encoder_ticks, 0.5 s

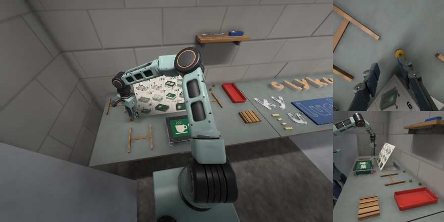R joints 8 62 63 91 -58 65 -71, 493 286 77, -3 2 -100, 64 76 0, 42. Torso joints 379. Base. Head -8 50. Camera -4 124 691, 63 -9 -77, -15 -99 0
2137,2758,2760,3081,1389,2788,1237,42,379,0,0,2048,1952,2622

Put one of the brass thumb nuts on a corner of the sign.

2078,2800,2745,3014,1351,2799,1208,42,380,0,0,2048,1952,2621
